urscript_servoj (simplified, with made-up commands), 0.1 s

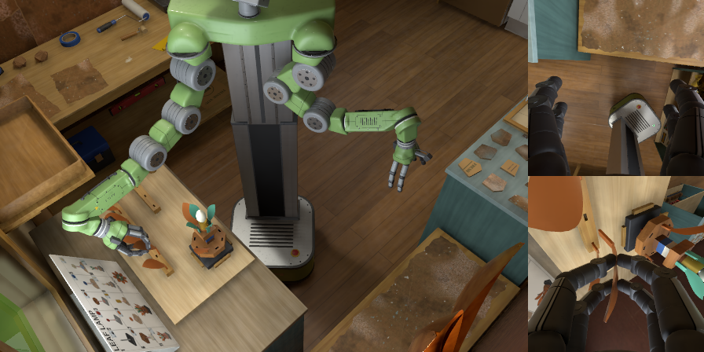R joints 37 34 30 29 107 -161 -82, 526 -373 169, -3 67 -74, -57 60 56, 0, tips 19 -5 145, 18 7 146, -18 7 146, -18 -5 146. L joints 65 -46 93 68 133 130 -152, 237 533 210, 8 19 -98, 77 -64 -6, 126, tips 18 74 147, 18 -74 147, -18 -74 147, -18 74 147. Torso joints 827. Base. Camera 1251 163 1540, -60 -8 -80, -6 100 -6
right: servoj([0.6493, 0.5857, 0.5224, 0.5053, 1.8611, -2.8024, -1.4354])
right: rq_move(255)
right: set_thumb([0.019, -0.005, 0.145])
right: set_index([0.018, 0.007, 0.146])
right: set_middle([-0.018, 0.007, 0.146])
right: set_ring([-0.018, -0.005, 0.146])
left: servoj([1.1412, -0.8023, 1.6291, 1.1836, 2.3231, 2.2675, -2.6605])
left: rq_move(0)
left: set_thumb([0.018, 0.074, 0.147])
left: set_index([0.018, -0.074, 0.147])
left: set_middle([-0.018, -0.074, 0.147])
left: set_ring([-0.018, 0.074, 0.147])
set_torso([0.827])
set_base([0.000, 0.000, 0.0000])

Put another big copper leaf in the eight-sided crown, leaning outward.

right: servoj([0.6199, 0.3215, 0.8648, 0.4799, 2.0148, -2.8431, -1.3486])
right: rq_move(254)
right: set_thumb([0.019, 0.013, 0.134])
right: set_index([0.018, -0.022, 0.127])
right: set_middle([-0.018, -0.023, 0.127])
right: set_ring([-0.018, 0.026, 0.126])
left: servoj([1.1435, -0.8025, 1.6295, 1.1835, 2.3244, 2.2678, -2.6625])
